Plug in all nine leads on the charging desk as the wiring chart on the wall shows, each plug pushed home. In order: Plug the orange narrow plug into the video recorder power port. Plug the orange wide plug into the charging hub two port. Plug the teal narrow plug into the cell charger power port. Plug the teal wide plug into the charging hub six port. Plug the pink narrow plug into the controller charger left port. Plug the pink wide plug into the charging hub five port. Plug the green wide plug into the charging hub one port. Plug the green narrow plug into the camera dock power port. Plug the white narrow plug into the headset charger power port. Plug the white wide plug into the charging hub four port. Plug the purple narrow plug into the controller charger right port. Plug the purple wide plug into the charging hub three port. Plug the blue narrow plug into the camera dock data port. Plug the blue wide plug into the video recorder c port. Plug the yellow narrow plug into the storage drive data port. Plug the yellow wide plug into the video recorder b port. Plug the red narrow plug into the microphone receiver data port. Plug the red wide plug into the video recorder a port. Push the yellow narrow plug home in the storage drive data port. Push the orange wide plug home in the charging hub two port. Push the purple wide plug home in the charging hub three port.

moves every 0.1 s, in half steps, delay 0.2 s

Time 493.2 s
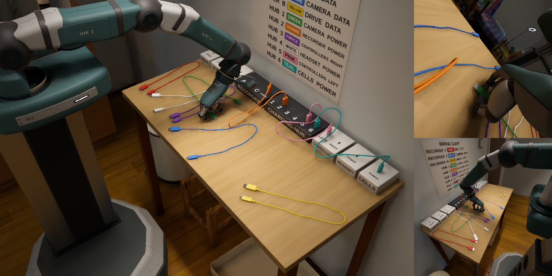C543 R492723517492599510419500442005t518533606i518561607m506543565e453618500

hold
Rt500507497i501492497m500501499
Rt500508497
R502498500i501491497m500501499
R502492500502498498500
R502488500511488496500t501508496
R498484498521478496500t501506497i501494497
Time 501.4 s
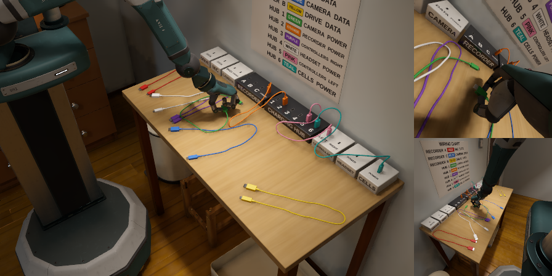C543 R505720516502599490597500526005t517532606i518560607m506545563e436590505

R500508500t500503499i501496498
hold
Rt501504498i501495498
Rt501505498i501494498
Rt501506497i501493497
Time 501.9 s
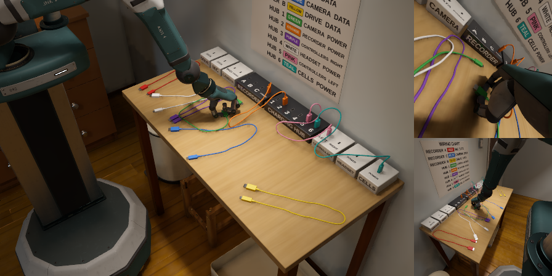C543 R505723516503599490597500526005t517532606i518560607m506545563e436592505

hold
R498504500502502502500
R498506500509512504500t500505498i501494497
R498506498518524504500
R498506498521530505500
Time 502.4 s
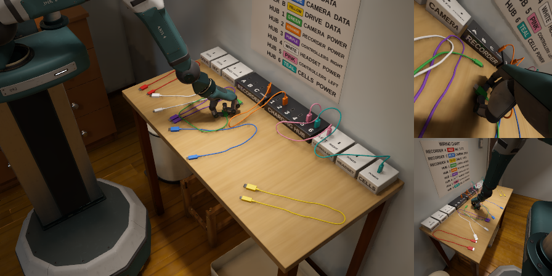C543 R505723516503600491597500524005t518533606i518560607m506545563e436592505

R498506498522532503500i501495498
R498506498522532503500
R497506497522532501500t500504499
R496506499523530499500
R496506499523530497500
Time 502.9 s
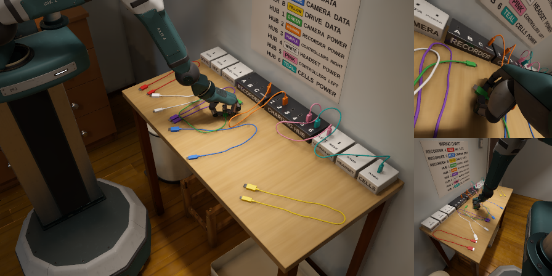C543 R505723517501599511600500497004t517533606i518560607m506545563e437593504

R496506499525530497500
R496508499526530495500
R496508499526530493500
R496508499526528491500
R496508499527528489500
